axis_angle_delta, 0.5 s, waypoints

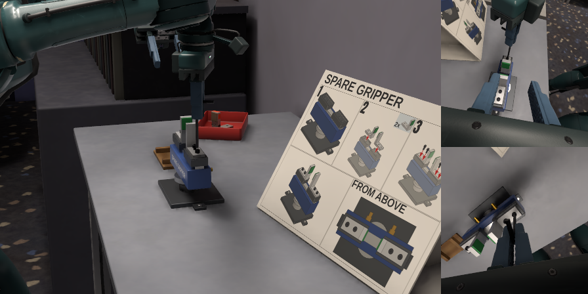R 453 10 195, 0 0 -100, -42 -91 0, 5. L 435 174 265, 0 -82 -58, -100 1 -1, 42. Base. Camera 144 -1207 541, 27 91 -31, 96 -28 0

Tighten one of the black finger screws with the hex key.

right position: 0.0 0.2 -0.1; rotation: 0.00 0.00 1.00 53.6; gripper: 0.0
left position: 0.0 0.0 0.0
base: 0.0 0.0 0.0
